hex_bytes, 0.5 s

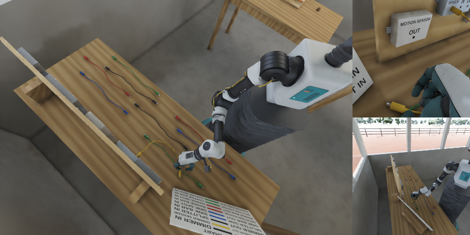R 141 957 84, -5 90 -43, -99 0 10, 12, tips 18 28 106, 17 67 107, 6 43 74, -10 41 66, -21 39 59. Base. Camera 1009, 10 92 38, 99 -11 0

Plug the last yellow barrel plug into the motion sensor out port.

7E1865A2884E803775DE2800800800800800800800800800800800800800800800800800800
